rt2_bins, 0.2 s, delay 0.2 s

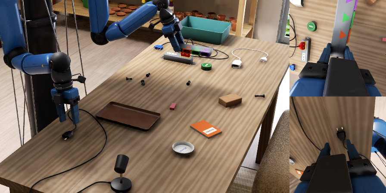R 472 -161 73, 17 2 -98, -90 -39 -17, 54. L 330 491 176, 27 32 -91, 47 -86 -16, 43. Base. Camera 1828 -837 970, -70 53 -47, 59 80 2

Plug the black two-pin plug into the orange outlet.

0 128 128 128 128 128 129 109 128 128 128 128 128 128 165 128 128 128
